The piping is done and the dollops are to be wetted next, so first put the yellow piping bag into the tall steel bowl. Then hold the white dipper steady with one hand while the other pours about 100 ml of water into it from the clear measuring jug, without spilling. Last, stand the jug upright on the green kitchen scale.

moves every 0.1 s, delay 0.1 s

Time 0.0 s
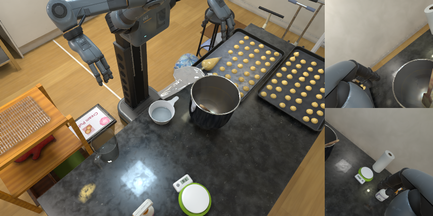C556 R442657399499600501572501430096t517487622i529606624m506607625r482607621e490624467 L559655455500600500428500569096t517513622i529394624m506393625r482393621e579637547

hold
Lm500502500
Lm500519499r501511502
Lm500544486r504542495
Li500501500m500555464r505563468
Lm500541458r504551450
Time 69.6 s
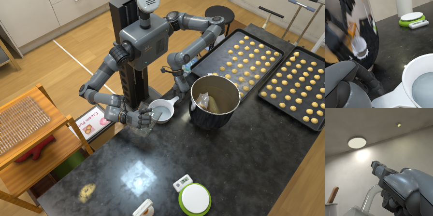C556 R495728388597522508521434428000t568595579i525542560m506542555r486542549e394775463 L526762442476594476429500570014t517474624i525433625m506455564r486457556e583708534

hold
hold
hold
hold
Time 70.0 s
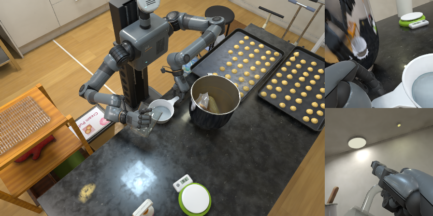C556 R495728388597522508521434428000t568595579i525542560m506542555r486542549e394775463 L526762442476594476429500570014t517474624i525433625m506455564r486457556e583708534

hold
hold
hold
hold
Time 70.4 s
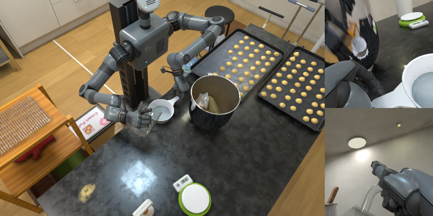C556 R495728388597522508521434428000t568595579i525542560m506542555r486542549e394775463 L526762442476594476429500570014t517474624i525433625m506455564r486457556e583708534

hold
hold
hold
hold
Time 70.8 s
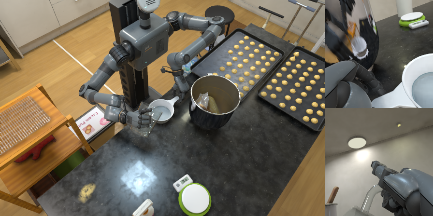C556 R495728388597522508521434428000t568595579i525542560m506542555r486542549e394775463 L526762442476594476429500570014t517475624i525433625m506455564r486457556e583708534

hold
hold
hold
hold
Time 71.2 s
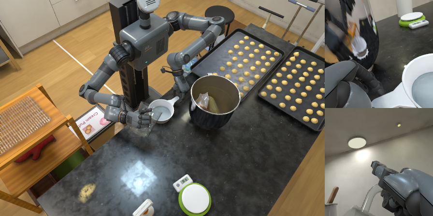C556 R495728388597522508521434428000t568595579i525542560m506542555r486542549e394775463 L526762442476594476429500570014t517474624i525433625m506455564r486457556e583708534

hold
hold
hold
hold
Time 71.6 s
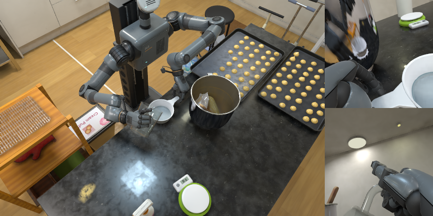C556 R495728388597522508521434428000t568595579i525542560m506542555r486542549e394775463 L526762442476594476429500570014t517475624i525433625m506455564r486457556e583708534

Rr500502497
hold
hold
hold
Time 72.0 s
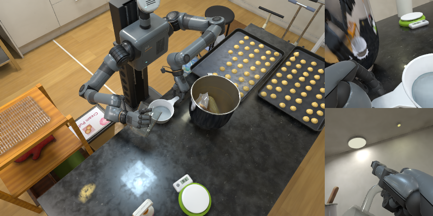C556 R495728388597522508521434428000t568595579i525542560m506542554r486542549e394775463 L526762442476594476429500570014t517474624i525433625m506455564r486457556e583708534

hold
hold
hold
hold
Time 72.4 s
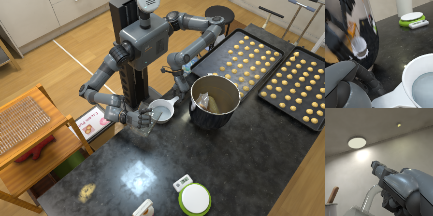C556 R495728388597522508521434428000t568595579i525542560m506542554r486542548e394775463 L526762442476594476429500570014t517474624i525433625m506455564r486457556e583708534

hold
hold
hold
hold
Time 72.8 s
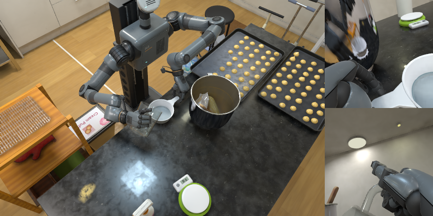C556 R495728388597522508521434428000t568595579i525542560m506542554r486542548e394775463 L526762442476594476429500570014t517474624i525433625m506455564r486457556e583708534

R501499501
R502499501499499500500
R504499500497498499500
R505499500496498498500
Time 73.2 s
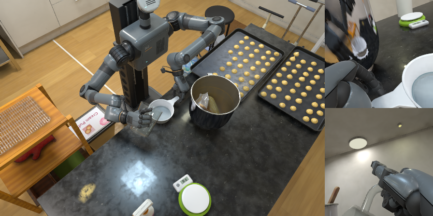C556 R496728388597521509521432430000t568595579i525542560m506542554r486542548e396777462 L526762443476594476429500570014t517475624i525433625m506455564r486457556e583708534

R507498500496498497500
R508498500496497496500
R508498501495497496500
R508497501495497497500
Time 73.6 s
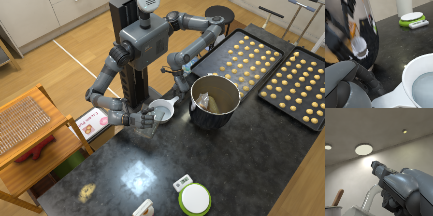C556 R500727388598516511519426436000t568595579i525542560m506542554r486542548e404783460 L526762442476594476428500570014t517475624i525433625m506455564r486457556e583708534

R507498500495497497500
R507498501495497497500
R507498501496498498500
R505498502496498498500
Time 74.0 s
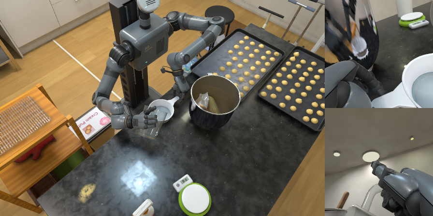C556 R503726388598512514518421442000t568595579i525542560m506542554r486542548e412787459 L526762442476594476429500570014t517474624i525433625m506455564r486457556e583708534

R503499503496499499500r500502498
R502499503497499501500
R501499504498499502500
R500500504498500501500
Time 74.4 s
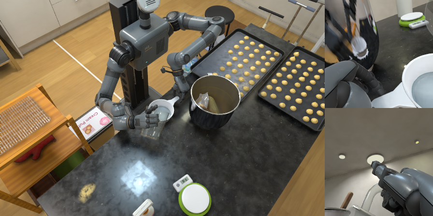C556 R504726389598512515519418446000t568595579i525542560m506542554r486542548e414788458 L526762442476594476429500570014t517474624i525433625m506455564r486457556e583708534

R501500504497500501500
R501499504497500501500
R501499503498500501500
R500499503498500502500
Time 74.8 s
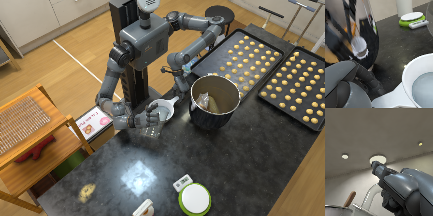C556 R504726390598513515519416449000t568595579i525542560m506542554r486542548e415789459 L526762442476594476429500570014t517474624i525433625m506455564r486457556e583708534

R501498503498500502500
R501498503498500501500
R501498503498500501500
R500498503498500501500
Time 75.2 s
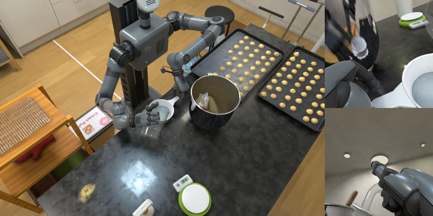C556 R505726391598515514520415451000t568595579i525542560m506542554r486542548e415789459 L526762442476594476429500570014t517474624i525433625m506455564r486457556e583708534

R500498503498500501500
R500498503498500501500
R501498502498500501500
R501498502498500501500
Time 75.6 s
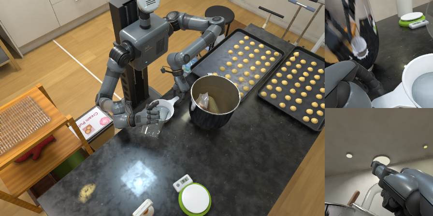C556 R505726392598516514521414454000t568595579i525542560m506542554r486542548e415789458 L526762442476594476429500570014t517474624i525433625m506455564r486457556e583708534

R500499502
R500499503499500501500
R500498503498500501500
R501498503498500502500
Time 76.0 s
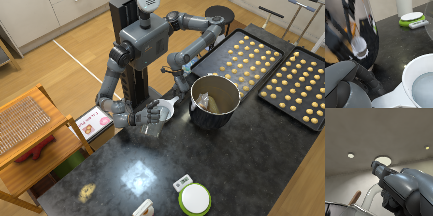C556 R505726393598517513521413456000t568595579i525542560m506542554r486542548e415789459 L526762442476594476429500570014t517474624i525433625m506455564r486457556e583708534

R501498502498500501500
R500498502498500501500
hold
R500499501
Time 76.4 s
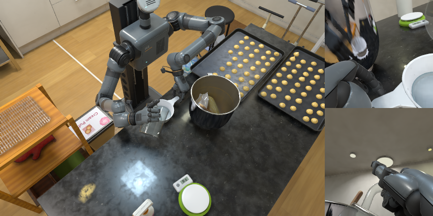C556 R505725394597518513522412458000t568595579i525542560m506542554r486542548e415788458 L526762442476594476429500570014t517474624i525433625m506455564r486457556e583708534

hold
hold
hold
hold
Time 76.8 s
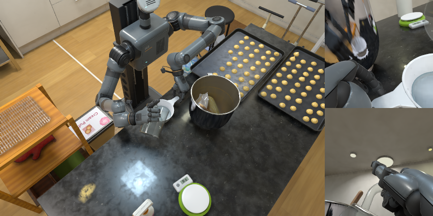C556 R506725394597518513522412458000t568595579i525542560m506542554r486542548e415788458 L526762442476594476429500570014t517474624i525433625m506455564r486457556e583708534

hold
hold
hold
hold
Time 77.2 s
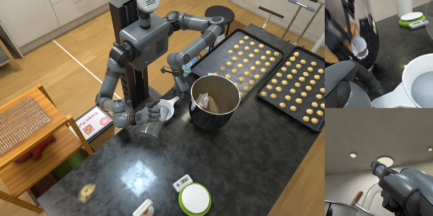C556 R506725394597518513522412458000t568595579i525542560m506542554r486542548e415788458 L526762442476594476429500570014t517474624i525433625m506455564r486457556e583708534

hold
hold
hold
hold
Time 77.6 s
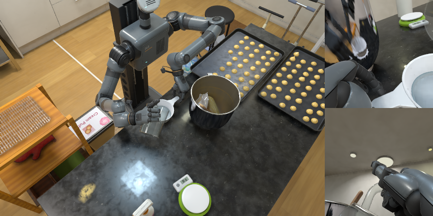C556 R506725394597518513522412458000t568595579i525542560m506542554r486542548e415788458 L526762442476594476429500570014t517474624i525433625m506455564r486457556e583708534

hold
hold
hold
Lt500492498i499507499
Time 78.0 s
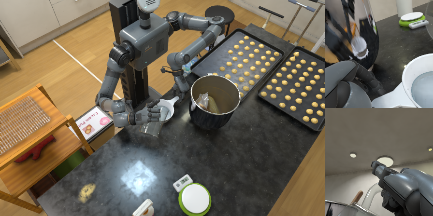C556 R506725394597518513522412458000t568595579i525542560m506542554r486542548e415788458 L526762442476594476429500570014t517474624i525433625m506455564r486457556e583708534

hold
hold
hold
Lt501495499i500505499r500501501
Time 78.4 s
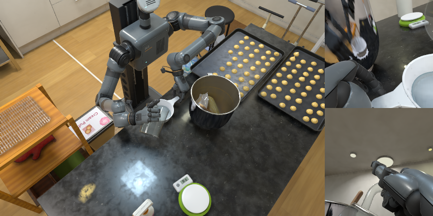C556 R505725394597518513522412458000t568595579i525542560m506542554r486542548e415788458 L526762442476594476428500570014t516474623i525432625m506455564r486457556e583708534

Lt502497500i500504499m500500502r500501502
Li500503499m500501503r500501503
Lt501497499m500501504r500501503
Lr500501503
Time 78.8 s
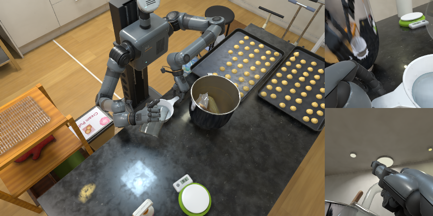C556 R506725394597518513522412458000t568595579i525542560m506542554r486542548e415788458 L526762442476594476429500570014t517475624i525432625m506456567r487458559e583708534

Lt501495499i500506499
Lt501493499i500508498m500500499r500500499
Lt501492499m500499498r500499498
Lm500500497r500499497
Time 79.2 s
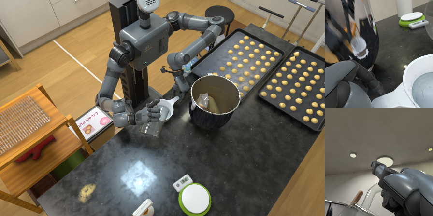C556 R506725394597518513522412458000t568595579i525542560m506542554r486542548e415788458 L526762442476594476429500570014t516474623i525433625m506456567r487458560e583708534

Lm500500497
Lm500499498r500499498
hold
hold
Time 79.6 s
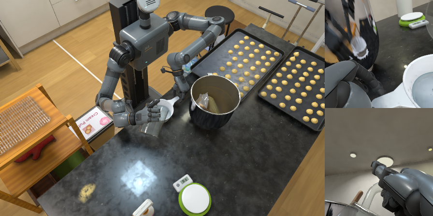C556 R506725394597518513522412458000t568595579i525542560m506542554r486542548e415788458 L526762442476594476429500570014t516474623i525433625m506455564r486457557e583708534

hold
hold
hold
hold
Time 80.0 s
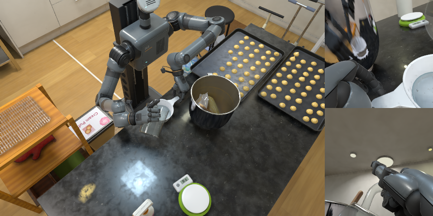C556 R506725394597518513522412458000t568595579i525542560m506542554r486542548e415788458 L526762442476594476429500570014t516474623i525433625m506455564r486457557e583708534

hold
hold
hold
Lt501494499i499506499m500501501r500501501
